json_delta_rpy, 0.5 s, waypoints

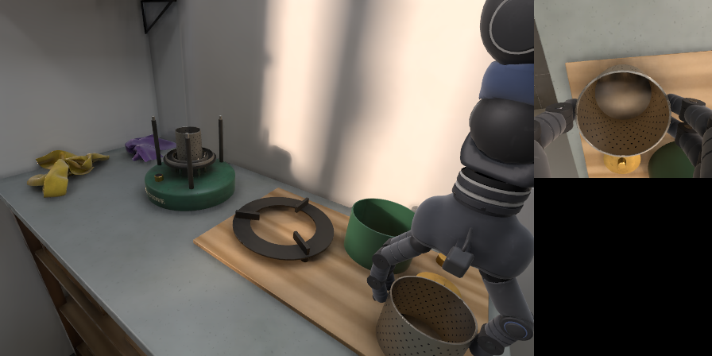R 605 -391 923, 0 0 -100, 19 98 0, 100, tips 0 -63 177, 15 59 178, -15 61 178. Camera 266 -331 1239, 75 48 -45, 56 -82 6

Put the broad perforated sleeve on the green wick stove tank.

{"arm": {"position": {"x": -0.1, "y": -0.2, "z": 11.9}, "rotation": {"roll": 0.1, "pitch": 0.0, "yaw": 0.0}, "grip": 0.54, "thumb": {"thumb_x": 0.0, "thumb_y": 13.1, "thumb_z": -0.5}, "index": {"index_x": 0.0, "index_y": -13.1, "index_z": 0.0}, "middle": {"middle_x": 0.0, "middle_y": -14.2, "middle_z": -0.1}}}
